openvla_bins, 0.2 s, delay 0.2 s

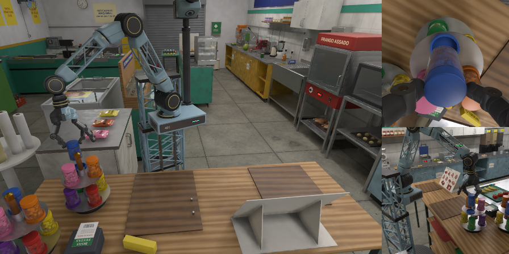R -580 72 1097, 11 94 33, 88 -24 41, 48, tips 0 -37 176, 30 99 175, 0 34 178, -30 94 176. Base. Camera 899, 0 -89 -45

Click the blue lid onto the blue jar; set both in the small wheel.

128 144 136 130 129 126 55 128 128 128 128 128 128 128 128 128 128 128 128 128 128 128
